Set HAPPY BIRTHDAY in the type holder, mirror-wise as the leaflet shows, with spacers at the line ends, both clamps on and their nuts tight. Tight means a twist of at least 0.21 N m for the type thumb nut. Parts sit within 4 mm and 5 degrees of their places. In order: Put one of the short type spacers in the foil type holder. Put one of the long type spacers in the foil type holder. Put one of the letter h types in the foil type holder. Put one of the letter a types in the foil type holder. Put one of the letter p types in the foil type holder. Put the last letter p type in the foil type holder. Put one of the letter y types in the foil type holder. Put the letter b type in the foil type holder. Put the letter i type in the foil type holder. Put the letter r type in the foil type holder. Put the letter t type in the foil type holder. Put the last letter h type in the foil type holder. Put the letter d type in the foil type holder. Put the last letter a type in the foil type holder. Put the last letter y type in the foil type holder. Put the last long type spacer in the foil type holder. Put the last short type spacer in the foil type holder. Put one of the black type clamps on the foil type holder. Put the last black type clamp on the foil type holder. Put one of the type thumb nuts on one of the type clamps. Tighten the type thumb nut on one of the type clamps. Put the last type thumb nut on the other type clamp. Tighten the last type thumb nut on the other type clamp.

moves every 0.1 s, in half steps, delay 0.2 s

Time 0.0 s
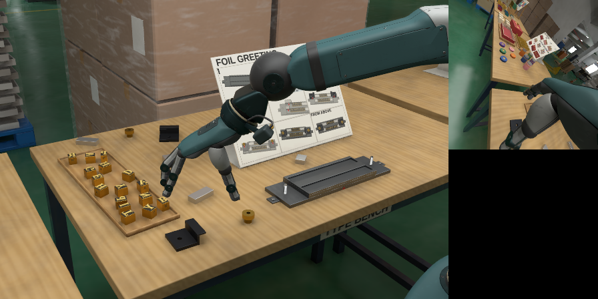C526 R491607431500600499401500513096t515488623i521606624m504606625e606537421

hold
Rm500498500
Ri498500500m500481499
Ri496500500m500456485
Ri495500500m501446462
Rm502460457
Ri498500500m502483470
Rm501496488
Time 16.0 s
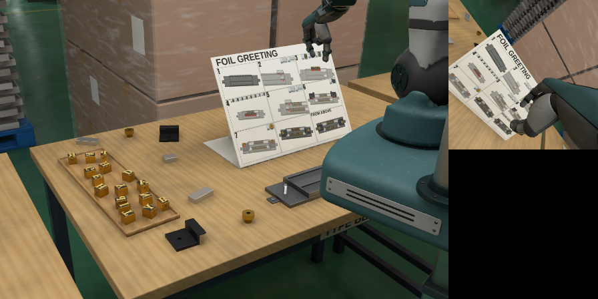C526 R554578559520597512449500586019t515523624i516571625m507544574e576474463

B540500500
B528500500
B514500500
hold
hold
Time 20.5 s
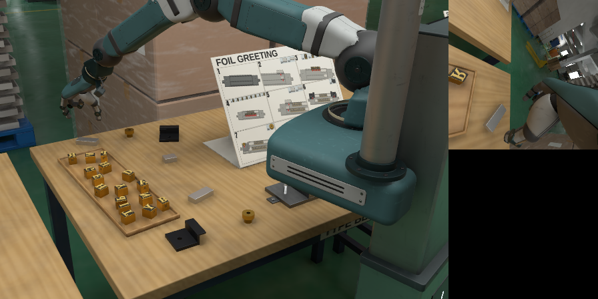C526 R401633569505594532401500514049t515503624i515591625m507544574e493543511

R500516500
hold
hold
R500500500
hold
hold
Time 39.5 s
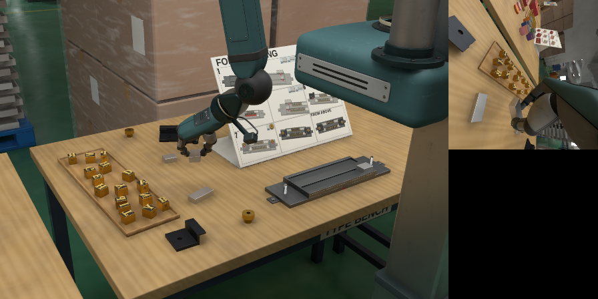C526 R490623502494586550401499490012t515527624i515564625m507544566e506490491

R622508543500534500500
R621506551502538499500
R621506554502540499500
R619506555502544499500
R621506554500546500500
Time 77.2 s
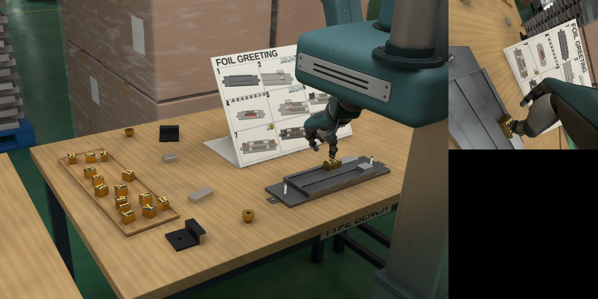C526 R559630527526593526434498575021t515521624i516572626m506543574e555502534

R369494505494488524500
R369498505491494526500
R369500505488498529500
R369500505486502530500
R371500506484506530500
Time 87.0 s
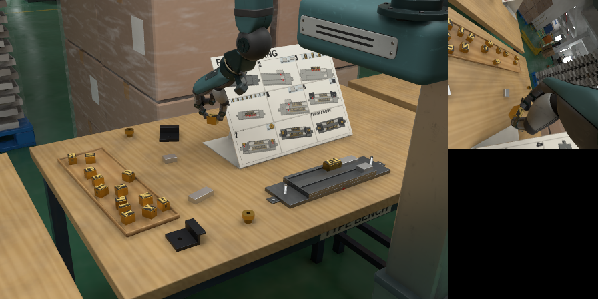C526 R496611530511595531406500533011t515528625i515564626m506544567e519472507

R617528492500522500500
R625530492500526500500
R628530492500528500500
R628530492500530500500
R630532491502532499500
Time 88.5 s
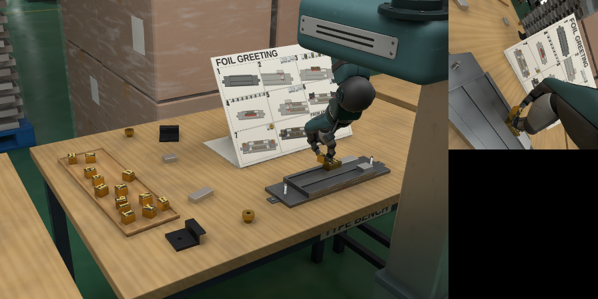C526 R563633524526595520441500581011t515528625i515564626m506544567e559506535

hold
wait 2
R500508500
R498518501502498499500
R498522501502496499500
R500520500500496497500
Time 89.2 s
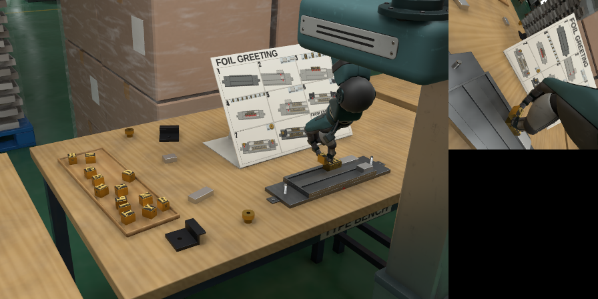C526 R563635524526595520440500580011t515528625i515564626m506544567e559507535

R500516500
R500510500
R500508500
R500508500
R501506502
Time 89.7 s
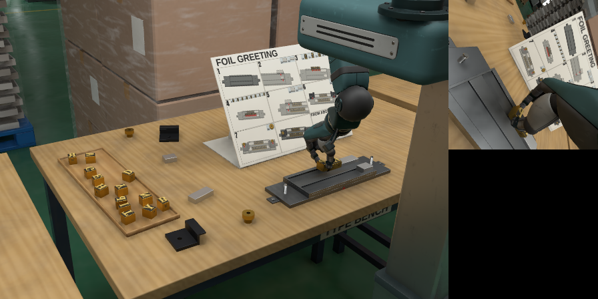C526 R563639524527594521439500579011t515528625i515564626m506544567e559511535

R504502502502500499500
R505500503
R505500503502500499500
hold
R501502502t501504499i500496499
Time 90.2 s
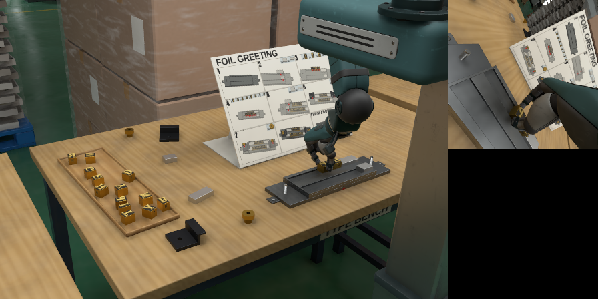C526 R563640524528594521439500579011t515528625i515564626m506544567e560512535

Rt500501500i500499500
Rt500499500i500501500
Rt500497500i500503500
Rt500495500i500505500
Ri500506500m500500502
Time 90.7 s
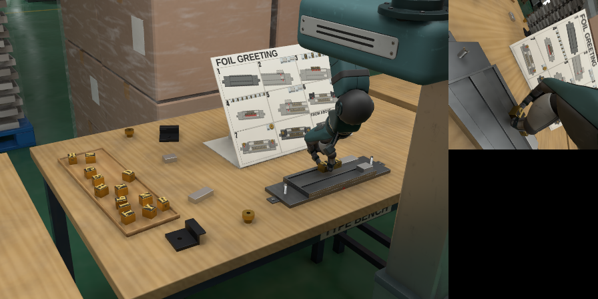C526 R564640525528594522439500579013t516526625i515565626m506544567e560512535

Rt500498500i500504500m500499504
Rm500498504
Rt500501500m500500505
Ri500499500
Rm500501502
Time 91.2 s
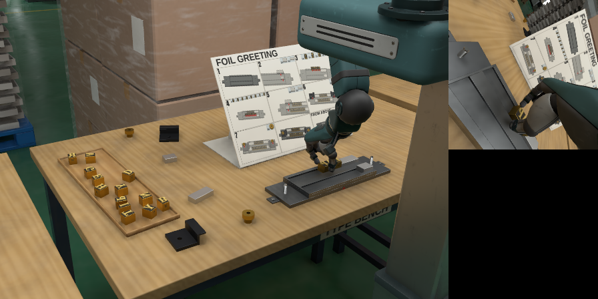C526 R564640525528594522439500579019t515522625i515571626m506542571e560512535

Rm500501501
hold
hold
R502488499t500499500i500501500
R497474497
R483456493500492500500
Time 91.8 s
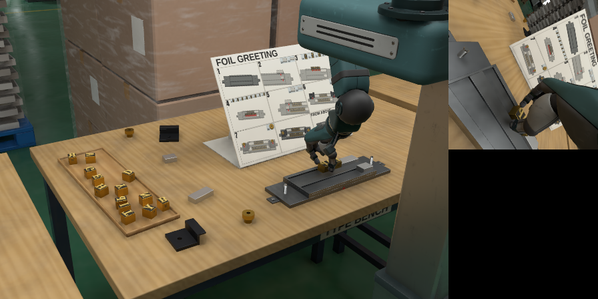C526 R564640525528594521439500579019t515523625i515571626m506544574e560511535

R463448487502484499500
R431454475502470499500
R402472463502458499500
R386486456502450499500
R380496456503448500500
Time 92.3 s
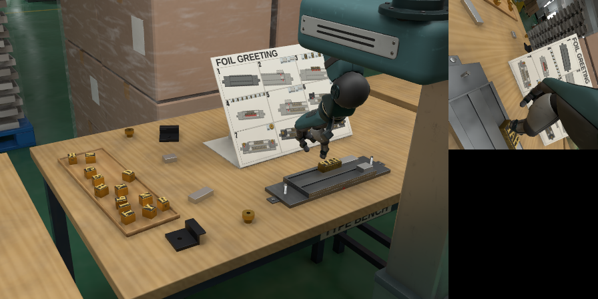C526 R551629520524593528424500565020t515522625i516571626m506544574e544502531

R380500456503450500500
R379502454503452500500
R380502453503454500500
R379500454503456500500
R377500453503460500500
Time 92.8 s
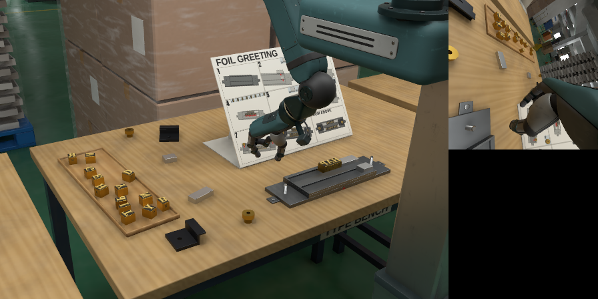C526 R520628510511592538404500527020t515522625i516571626m506544574e516498511

R379500454503462500500
R379500454503466500500
R379500454503468500500
R379498454504470502500
R380498453503474503500
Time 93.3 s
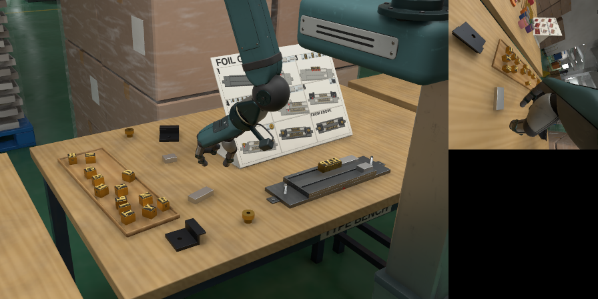C526 R489629499498591542400500495020t515522625i516571626m506544574e502493490

R382500452501476502500
R381500454503478500500
R381504454503480500500
R388510456501482502500
R410526464501486502500
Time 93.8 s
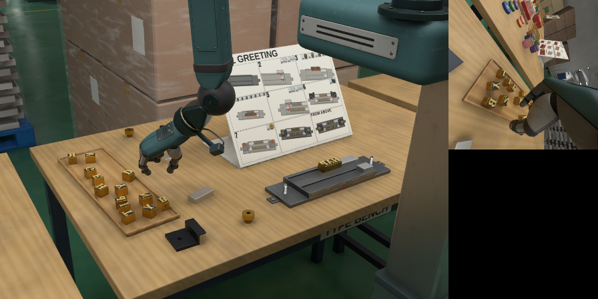C526 R458629489488589544404500473020t515522625i516571626m506544574e497492475

R437540473501490502500
R467542483
R488532492
R499516496
hold
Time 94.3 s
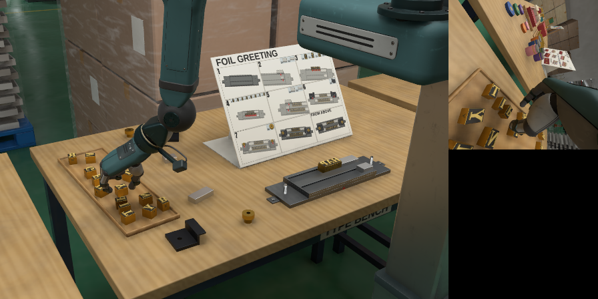C526 R443637483485589543406500466020t515522625i516571626m506544574e495502470

hold
hold
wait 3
R501512502
R501524502501498502500
R503528500
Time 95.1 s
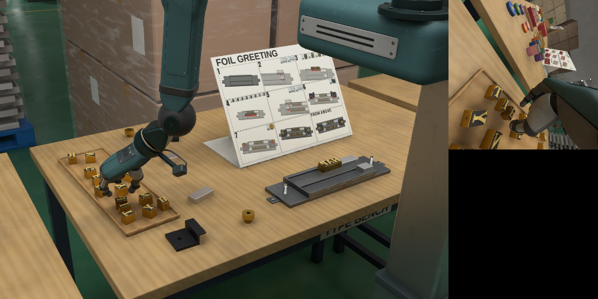C526 R443638483484589543406500466020t515522625i516571626m506544574e495504470

R502524499503498500500t500506500i500494500
R500516500
Rt500506500i500493500
Rt500505500i500493500
Rt500502499i500499499
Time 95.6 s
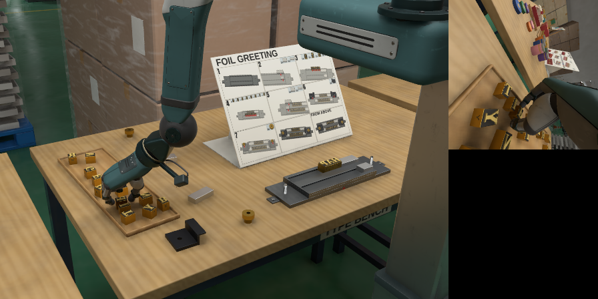C526 R444644483484588544406500465013t515527625i516567626m506544574e495509470

Ri500497499
R500500500497502500500m500500499
R500498500493506498500
R498498501486514496500
R497498505476526494500
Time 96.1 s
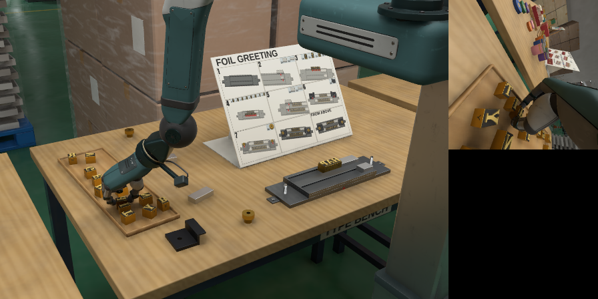C526 R444644483484589543406500466012t515528624i515565626m506544574e495509470

R495498507468536493500
R497498505471534494500
R500498503480524496500
R501498502490512498500
hold
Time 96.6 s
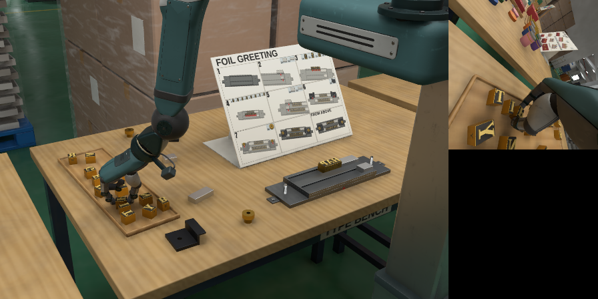C526 R443644483497597526401500490012t515527624i515565626m506544573e495507472

hold
Rt500504500i500496499m500500499
R500496500t500506499i501494498m500500497
R500484500
R501470502500502500500t500507499i501494499m500500497
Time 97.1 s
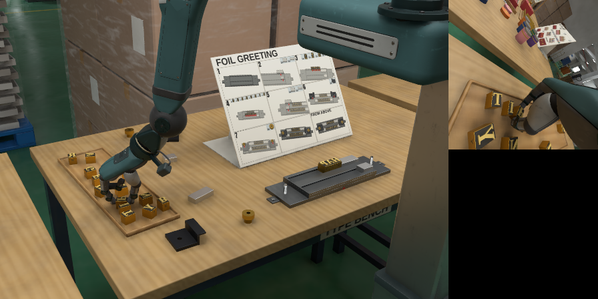C526 R443644483499597523400500493012t515528625i515565626m506544573e495506472

R512450505494508500500m500500497
R529432512488520495500m500500497
R562436529472542489500t500506498m500500497
R592454542460566484500
R607478548453582482500
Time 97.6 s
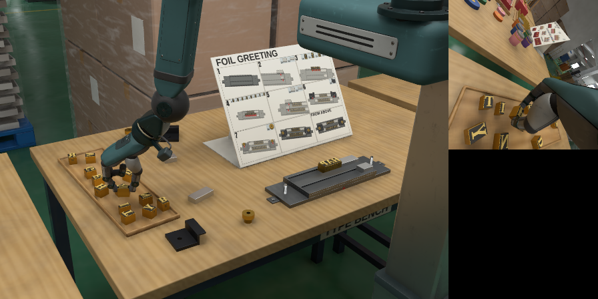C526 R447632485502599517400502503011t515528625i515565626m507544568e496491475

R607494548455588481500
R603502546457592481500
R599502544460594482500
R595502542462596480500
R593502541465598480500
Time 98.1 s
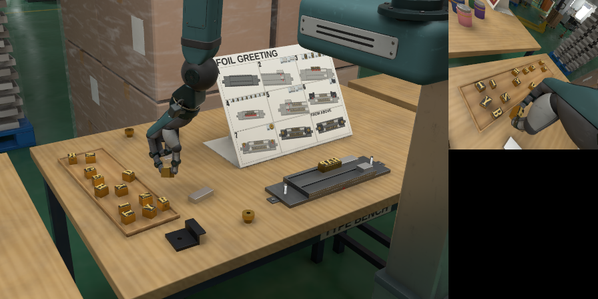C526 R474628494512595471429529564011t515528624i515565626m507544566e503483489

R592504537469598479500
R593504534472598480500
R591502532475598477500
R589502529476598476500
R589502526479598473500
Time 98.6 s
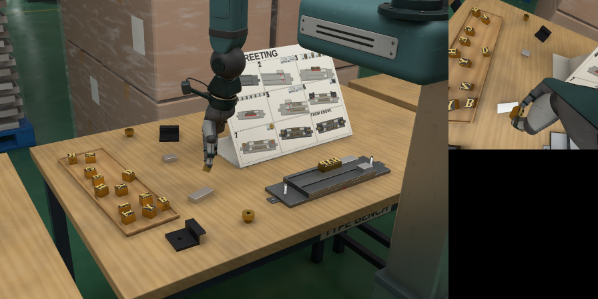C526 R496628501487582444506557582011t515528624i515565626m507544566e512481503

R586502523482598470500
R584500520484598469500
R582500519487598466500
R582498519487598464500
R582498519487596461500
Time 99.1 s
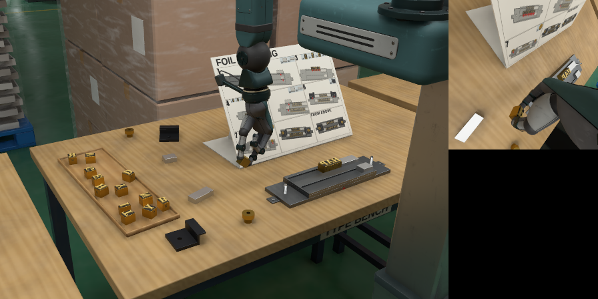C526 R518628508461580455575556534011t515528624i515565626m507544566e524481516

R584498520490596458500
R586500520490596455500
R590500525490594455500
R593502528489590457500
R587510528490580461500
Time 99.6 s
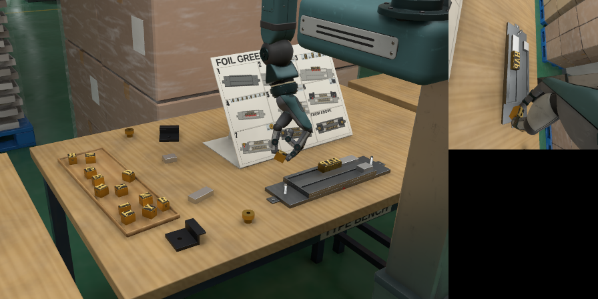C526 R541628515464591482586525455011t515528624i515565626m507544566e540484527

R573518524491564468500
R544524515494540478500
R518526506496520490500
R503518500499506496500t501505499
hold
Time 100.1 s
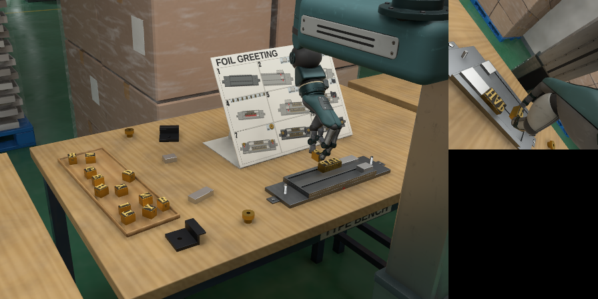C526 R560632522482598490552501414011t515528624i515565626m507544566e555493534

hold
hold
hold
hold
hold
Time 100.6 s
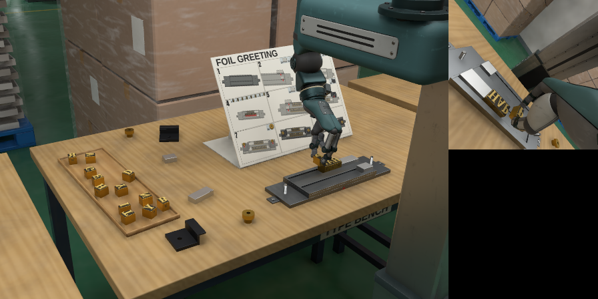C526 R560633521483598490551500414011t515528624i515565626m507544566e555494534

R498508501
R498516501
R497522500500498500500
R497520500
R497516500
R500512500
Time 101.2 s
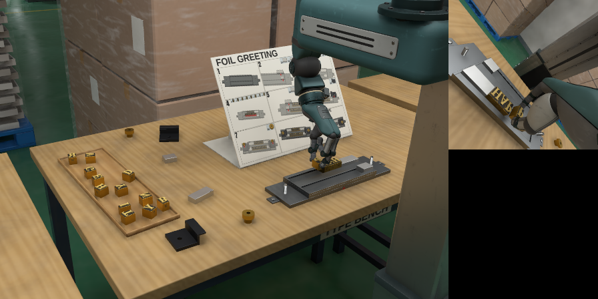C526 R559637522483598490552500414011t515528624i515565626m507544566e554498534

R500510500
R500508500
R503504500498500501500
R505502503
R507502505498500504500
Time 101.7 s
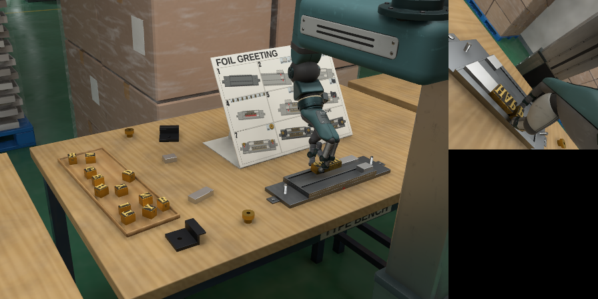C526 R559640522483598490552500414011t515528624i515565626m507544566e555500534

R507502505
R505502503
R501504502t501504499i500495498
Rt500501500i500498500
Rt500499500i500501500
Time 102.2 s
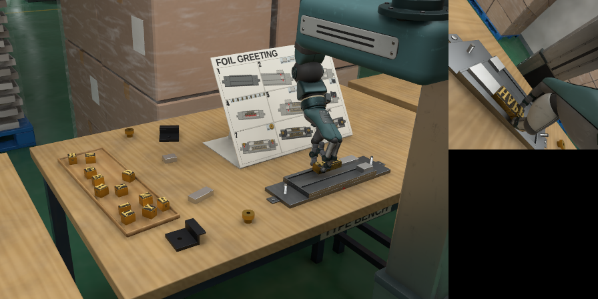C526 R561640522481598489552501414011t514528624i515565626m507544566e557501535

Rt500497500i500503500
Rt500495500i500505500
Rt500494500i500506499m500499503
Rt501498500i500503499m500500505
Rm500500506
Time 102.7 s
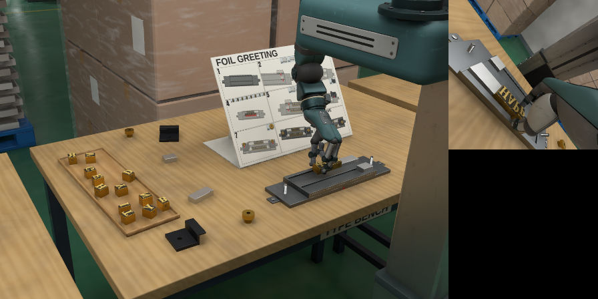C526 R560640523481598489552501414019t514523624i515570626m507544567e557501535

Ri500499500m500500505
Rm500500502
Rm499500502
hold
Rm500500501
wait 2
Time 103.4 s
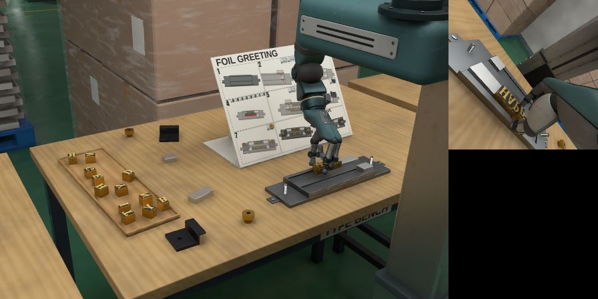C526 R560640523481598489552501414019t515523624i515571625m506543574e557501535

R499498498497496503500t500499500i500501500
R499498498495494504500t500504500i500495500
Ri500495500
Rt500504500i500495500
Rt500504500i500495500
Ri500499500
Rt500501500i500498500
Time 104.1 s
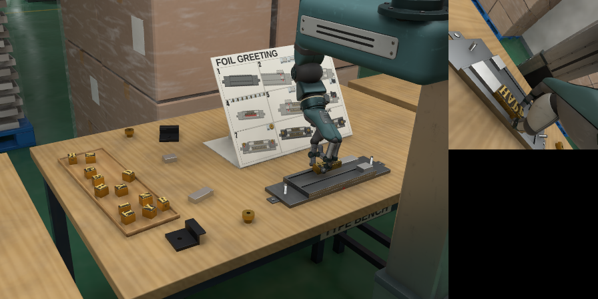C526 R560640522480597487554500416012t515527624i515566626m507543574e557501535

Rt500503499i500496499m500500498
R502502499m500500497
R502502496t500504499i501494499m500500497
Rm500500497
R503502497m500500497
R502502499i500496499
Rt500503499i500497499
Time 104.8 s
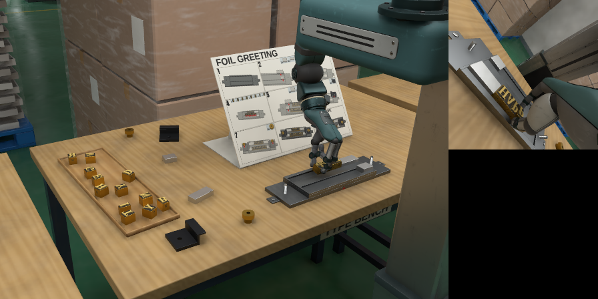C526 R560640522480597487554500416012t515527624i515565626m507543570e557502535

R498498501t500501500i500499500m500500501
R498498504t500499500i500501500
R498498504t500497500i500504500
Rt500495500i500505500
Rt500497500
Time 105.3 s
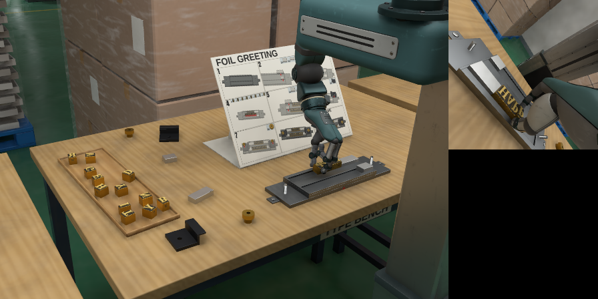C526 R560640522480597487554500416013t515526624i515566626m507543570e557502535

Ri500503500m500500501
Rm500500502
hold
Rm500500502
Rm499500502
Ri500499500m499500502
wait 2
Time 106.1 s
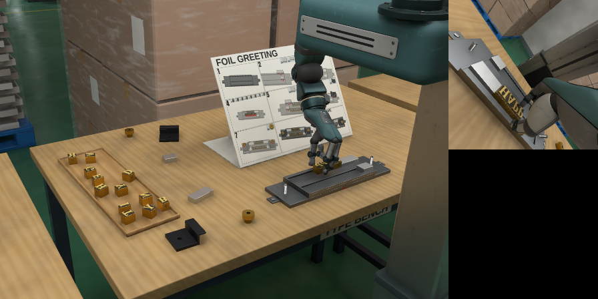C526 R560640522480597487554500416019t515523624i515571626m506543574e557501535

R500488500t501498500i500502500
R496472498501496502500
R478454496504482510500t500498500
R457446490507462520500
R430458486510438533500
R412476484513420542500
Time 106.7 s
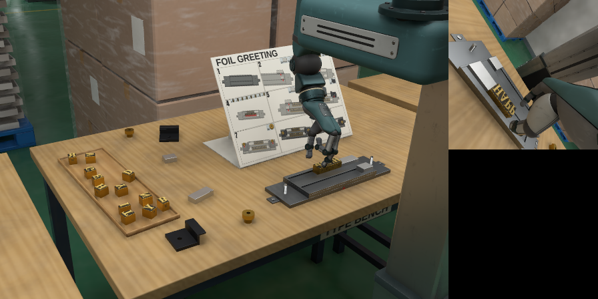C526 R556632521474596486564506424022t515521624i515573626m506543574e552492533

R408490482512410545500
R413498485512408545500
R419502488512406545500
R421502491514406541500
R420502493516404539500
